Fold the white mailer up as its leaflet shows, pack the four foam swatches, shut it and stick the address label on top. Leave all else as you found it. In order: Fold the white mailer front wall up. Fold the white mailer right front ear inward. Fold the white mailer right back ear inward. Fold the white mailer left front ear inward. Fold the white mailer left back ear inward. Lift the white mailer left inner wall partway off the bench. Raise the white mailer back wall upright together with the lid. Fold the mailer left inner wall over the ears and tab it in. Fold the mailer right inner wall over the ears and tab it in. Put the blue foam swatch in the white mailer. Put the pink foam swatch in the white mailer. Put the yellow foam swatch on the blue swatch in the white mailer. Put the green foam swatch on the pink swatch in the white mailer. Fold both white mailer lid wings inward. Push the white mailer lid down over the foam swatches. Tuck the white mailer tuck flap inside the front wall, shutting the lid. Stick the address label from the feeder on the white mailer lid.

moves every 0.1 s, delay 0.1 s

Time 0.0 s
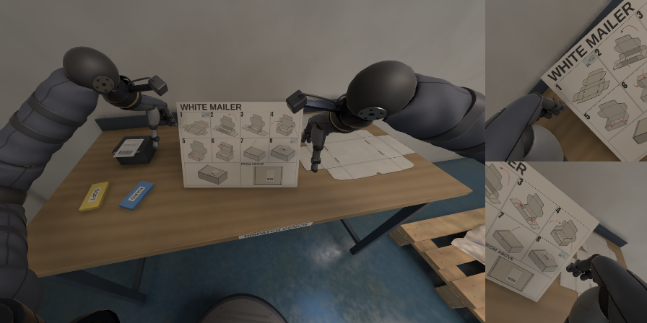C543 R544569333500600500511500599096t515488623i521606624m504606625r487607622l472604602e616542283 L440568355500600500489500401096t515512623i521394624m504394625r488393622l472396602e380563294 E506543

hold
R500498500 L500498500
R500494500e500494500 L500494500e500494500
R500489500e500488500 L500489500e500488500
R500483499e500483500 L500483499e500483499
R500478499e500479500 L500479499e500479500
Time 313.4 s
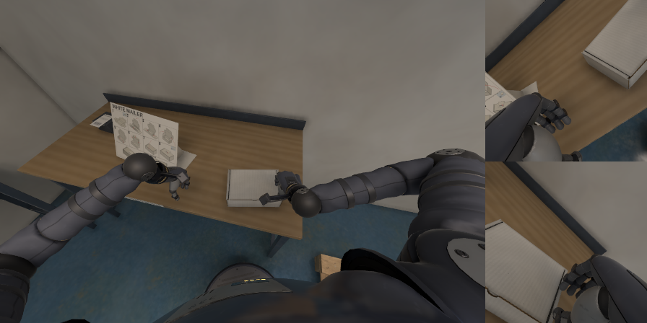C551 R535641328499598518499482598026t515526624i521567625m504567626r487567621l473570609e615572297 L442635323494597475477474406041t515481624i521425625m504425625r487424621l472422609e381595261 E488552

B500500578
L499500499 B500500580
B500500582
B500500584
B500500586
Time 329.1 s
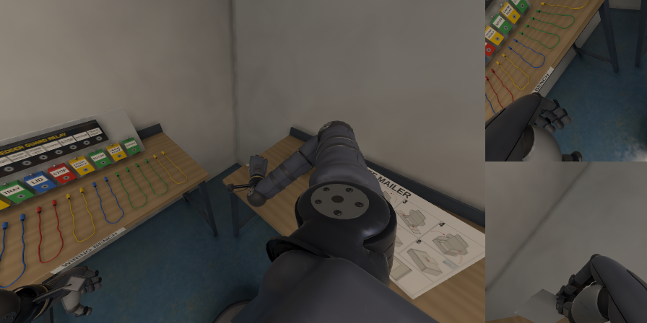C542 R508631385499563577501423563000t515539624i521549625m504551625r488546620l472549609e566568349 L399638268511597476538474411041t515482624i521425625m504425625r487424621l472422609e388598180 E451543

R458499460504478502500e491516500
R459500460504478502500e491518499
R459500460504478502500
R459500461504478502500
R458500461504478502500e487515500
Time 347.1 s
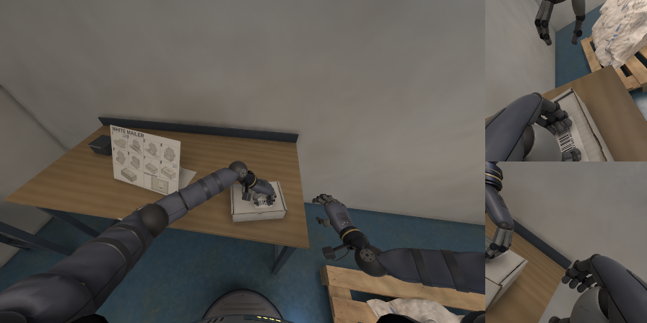C545 R572645326488582557495443582051t515514625i521580626m504580626r488581622l472583609e634567254 L522659342502600490400501490032t515477624i521429626m504431624r487428621l472426609e435606299 E500546

hold
Lm499494503
Lm499493503
L493496501499498501500t499509501i500492500m499484503r500492500l500492500
L483478502500495502500t499520500i500483500m499474502r500487501l500483500
L469469502501491502500t500519500i500482500m500475499r500486501
L454475502502487501500t501512499m501491498r500487500l501492499
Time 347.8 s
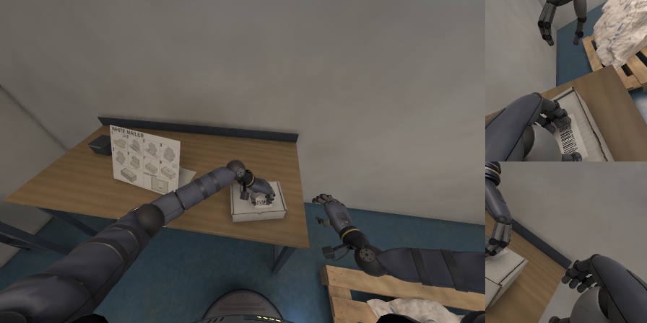C545 R572646325488582556495443582051t515514625i521580626m504580626r488581622l472583609e633567253 L517653342501600491401500485061t514490625i521417626m503411627r487419622l472413610e427605298 E500546

L444486501503484501500t501504500m501501499l500497499
L441490502503483501500m500505500r500496499
L441491502502482501500m500503500
L442491503502482501500
L443491503503483502500
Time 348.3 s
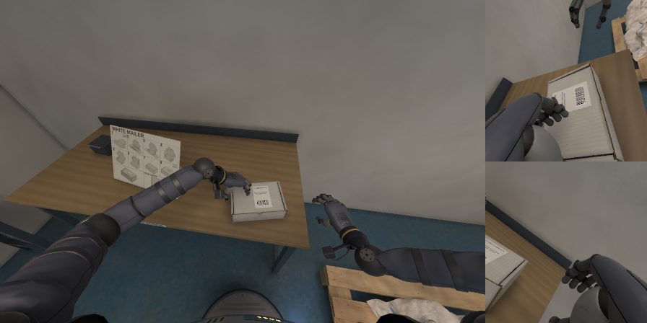C545 R572645326488582556495443582051t515514625i521580626m504580626r488581622l472583609e634567253 L488646343501600496410500456073t515498625i521410626m504409626r487409621l472408608e400603286 E500546

L442491502503483502500e459485475
L455493501502487501500
L478496501
hold
hold
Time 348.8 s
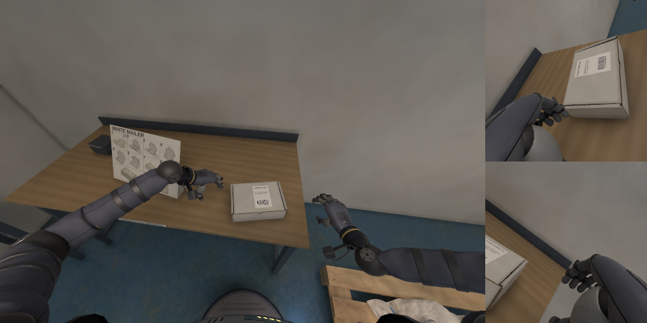C545 R572645326488582556495443582051t515514625i521580626m504580626r488581622l472583609e634567253 L467642345500600500422501438073t515498625i521410626m504409625r487409621l472408608e388598278 E500546

hold
hold
hold
L499501499
R500500500
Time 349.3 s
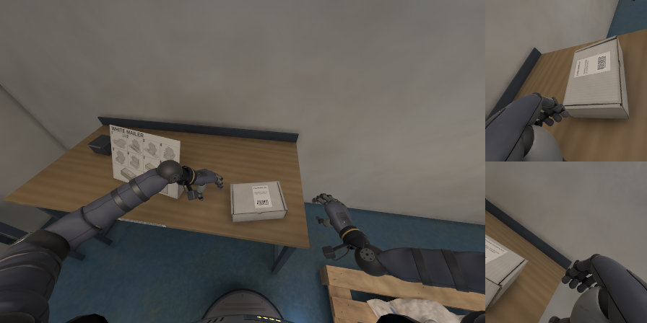C545 R572645326488582556495443582051t515514625i521580626m504580626r488581622l472583609e634567253 L467642345500600500422500438073t515498625i521410626m504409625r487409621l472408608e388598278 E500546

L500500500
L500499500500499500500
hold
hold
hold
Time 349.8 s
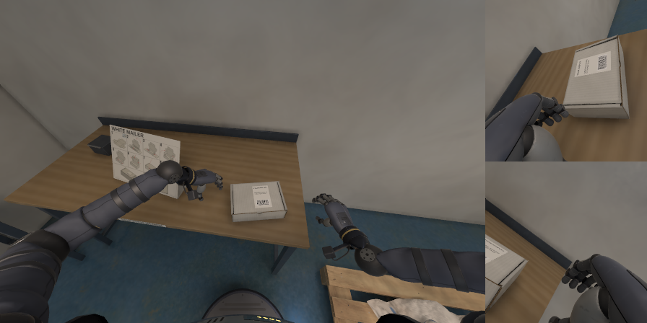C545 R572645326488582556495443582051t515514625i521580626m504580626r488581622l472583609e634567253 L466642345500600500422500437073t515498625i521410626m504409625r487409621l472408608e387598278 E500546

hold
hold
hold
hold
hold
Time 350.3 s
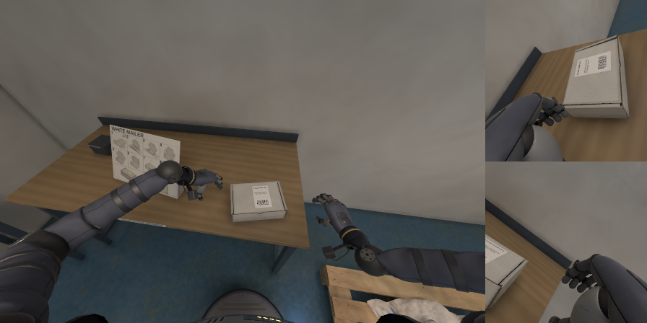C545 R572645326488582556495443582051t515514625i521580626m504580626r488581622l472583609e634567253 L466642345500600500422500437073t515498625i521410626m504409625r487409621l472408608e387598278 E500546

hold
hold
hold
hold
hold
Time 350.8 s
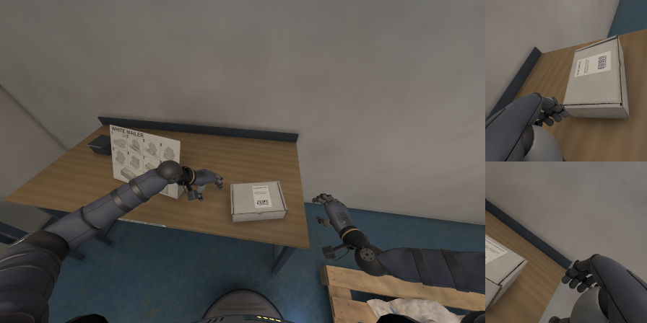C545 R572645326488582556495443582051t515514625i521580626m504580626r488581622l472583609e634567253 L466642345500600500422500437073t515498625i521410626m504409625r487409621l472408608e387598278 E500546

done
